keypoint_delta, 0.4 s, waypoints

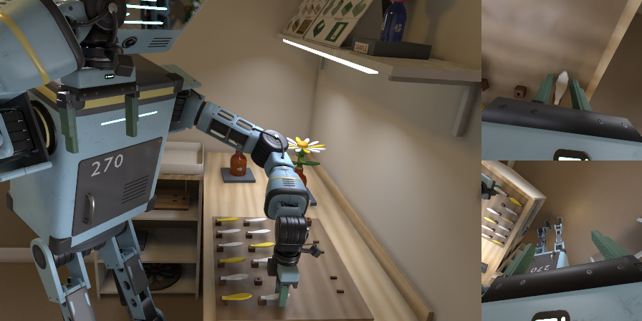R -221 213 613, 0 100 0, -56 0 -83, 110. L 160 700 806, -1 100 1, 9 1 -100, 34. Base. Camera 733, 3 36 93, 100 -7 0

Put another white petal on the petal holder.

R500500500 L500500500498500522502500478
